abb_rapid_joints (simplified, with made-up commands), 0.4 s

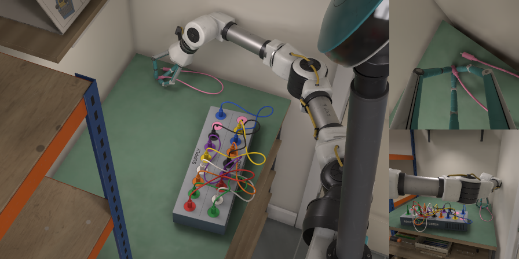R joints 78 65 -70 48 -84 60 -28, 739 -598 15, 49 5 -87, -87 -10 -49, 9, tips 0 -13 198, 11 6 198, -6 3 197. Torso joints 247. Base. Camera 99 602 1486, 24 -56 -79, -92 -39 -1
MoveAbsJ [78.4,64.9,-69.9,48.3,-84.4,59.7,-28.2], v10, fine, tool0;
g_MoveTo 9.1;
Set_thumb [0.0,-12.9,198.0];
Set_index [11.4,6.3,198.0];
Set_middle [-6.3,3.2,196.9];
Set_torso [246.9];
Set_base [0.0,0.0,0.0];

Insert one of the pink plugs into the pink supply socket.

MoveAbsJ [78.9,65.6,-69.7,49.3,-84.6,60.4,-27.8], v40, fine, tool0;
g_MoveTo 0.0;
Set_thumb [0.0,-7.4,196.1];
Set_index [0.4,-1.7,194.1];
Set_middle [1.7,0.4,194.0];
Set_base [0.1,-0.1,-0.1];
